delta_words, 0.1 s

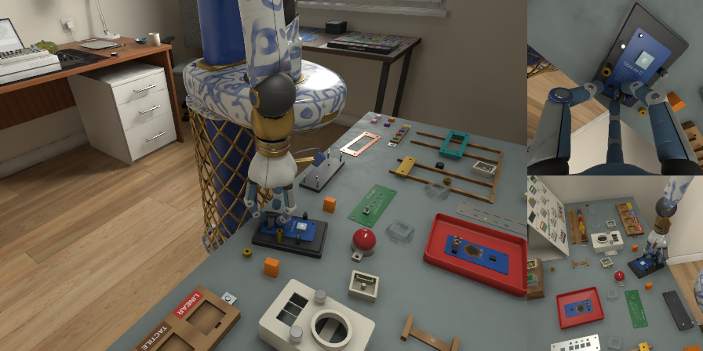R 11 434 511, 0 100 2, -29 2 -96, 29, tips 0 -27 147, 18 9 150, -18 9 149. Base. Camera 480, -1 56 83, 100 2 0

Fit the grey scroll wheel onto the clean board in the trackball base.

R right 0 close 2t500500500i499500500m501500500 B500500500
